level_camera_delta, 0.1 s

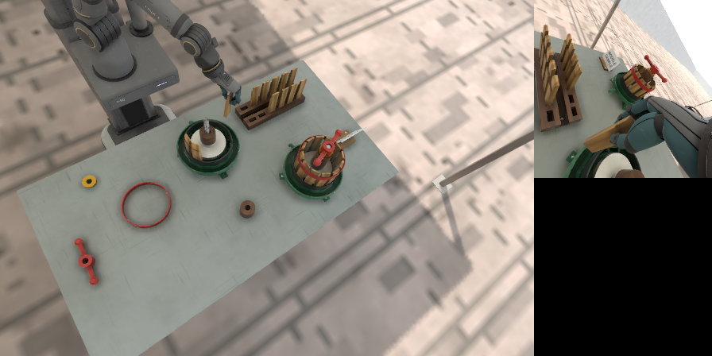R -16 799 605, -6 100 3, 90 6 -44, 7, tips 13 31 104, 20 50 105, 5 50 105. Base. Camera 1775, 12 92 38, 99 -13 0

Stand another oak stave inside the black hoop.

R431479469500476499493t501514495i499493498m500492497 B500500500
